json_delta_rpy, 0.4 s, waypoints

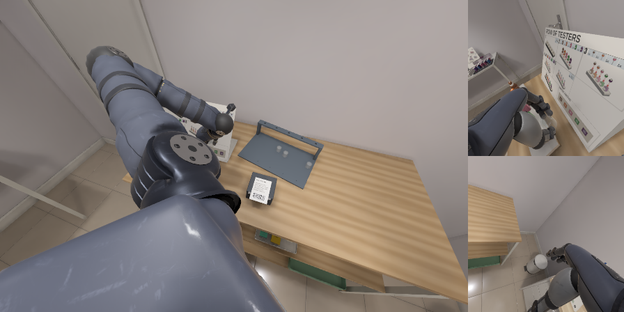R 351 -437 525, 0 0 -100, 100 0 0, 96, tips 15 -12 123, 21 106 124, 4 106 125, -13 107 122, -28 104 102. L 228 582 190, 17 15 -97, 61 -79 -1, 19, tips 15 -29 124, 24 -62 125, 6 -64 125, -10 -42 56, -22 -42 51. Base. Head 63 51. Camera 85 68 724, 29 56 -77, 89 -46 0

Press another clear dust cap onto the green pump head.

{"right": {"position": {"x": 0.0, "y": -0.2, "z": -0.1}}, "left": {"position": {"x": -100.6, "y": 7.2, "z": -7.2}, "rotation": {"roll": 0.0, "pitch": 0.2, "yaw": 3.8}, "grip": 0.05, "thumb": {"thumb_x": 2.4, "thumb_y": -19.4, "thumb_z": -6.2}, "index": {"index_x": -1.7, "index_y": 10.4, "index_z": -2.9}, "middle": {"middle_x": -0.3, "middle_y": 8.9, "middle_z": -3.5}, "ring": {"ring_x": -0.2, "ring_y": -0.2, "ring_z": -0.4}, "little": {"little_x": 0.5, "little_y": 0.0, "little_z": 0.0}}, "base": {"forward": 0.1, "left": 0.2, "turn_left": 0.0}, "head": {"pan": -0.1, "tilt": 0.0}}
